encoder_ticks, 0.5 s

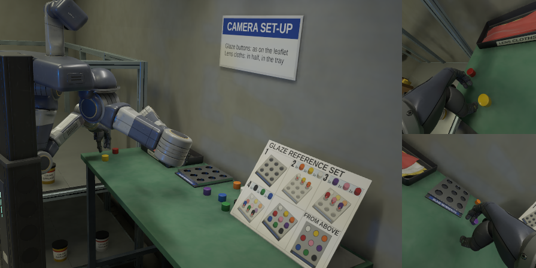R joints 69 73 -103 133 28 -85 82, 405 -223 118, 8 0 -100, 96 -26 8, 44, tips 15 17 124, 23 76 125, 6 76 125, -10 40 66, -22 39 59. L joints 43 -14 -33 132 -18 -80 17, 370 272 58, 8 -1 -100, -84 -54 -6, 44, tips 15 -17 124, 24 -76 125, 7 -76 125, -10 -40 66, -22 -39 59. Torso joints 607. Base. Camera -531 -1308 627, 68 69 -26, 72 -69 6
2836,2880,881,3562,2370,1085,2978,44,15,17,124,23,76,125,6,76,125,-10,40,66,-22,39,59,2539,1886,1674,3550,1846,1139,2239,44,15,-17,124,24,-76,125,7,-76,125,-10,-40,66,-22,-39,59,607,0,0,2048

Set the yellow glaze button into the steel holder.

2835,2881,883,3562,2371,1084,2978,44,15,17,124,23,77,125,6,76,125,-10,40,66,-22,39,59,2501,1828,1654,3541,1782,1190,2287,44,15,-17,124,24,-76,125,7,-76,125,-10,-40,66,-21,-39,59,606,0,0,2048
